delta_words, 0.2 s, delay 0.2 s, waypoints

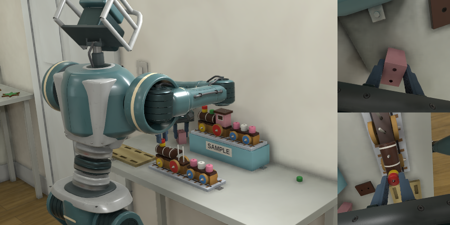R -63 641 1780, 0 100 0, -74 0 -67, 22. L 13 725 2053, -4 99 16, -97 0 -25, 38. Base. Camera 762, -2 29 96, 100 6 0

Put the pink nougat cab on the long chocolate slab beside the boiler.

R right 1 down 1 tipnear 1 open 12 L right 1 tipaway 0 close 6 B500500500
